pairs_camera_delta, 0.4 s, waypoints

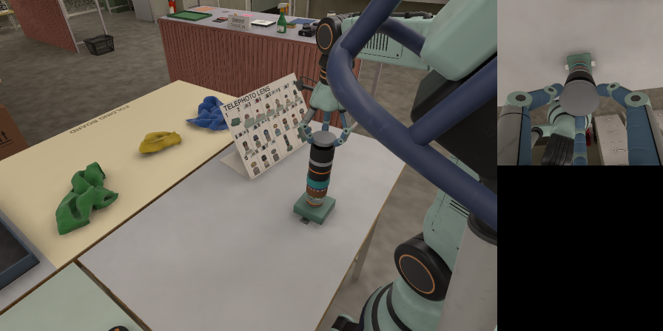R 196 -76 778, 3 78 62, 96 -19 19, 57, tips 0 -37 146, 31 18 146, -31 18 146. Base. Camera 701, -4 -79 -62

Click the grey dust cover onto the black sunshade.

position x=+1 y=+4 z=+3 rotation rx=-0.4 ry=+0.0 rz=+0.0 grip=-14 thumb thumb_x=+0 thumb_y=+19 thumb_z=-6 index index_x=-23 index_y=-14 index_z=-10 middle middle_x=+23 middle_y=-14 middle_z=-10
